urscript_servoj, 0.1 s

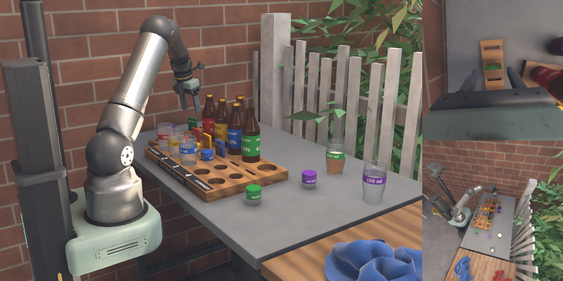R joints -34 40 22 74 -25 60 48, 504 458 115, 21 5 -98, 23 -97 0, 66. Torso joints 413. Base. Camera -235 -1000 522, 47 83 -32, 86 -50 -3
servoj([-0.5858, 0.7014, 0.3877, 1.2954, -0.4330, 1.0452, 0.8330])
rq_move(103)
set_torso([0.413])
set_base([0.000, 0.000, 0.0000])

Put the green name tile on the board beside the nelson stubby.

servoj([-0.5878, 0.7114, 0.3846, 1.2950, -0.4357, 1.0361, 0.8351])
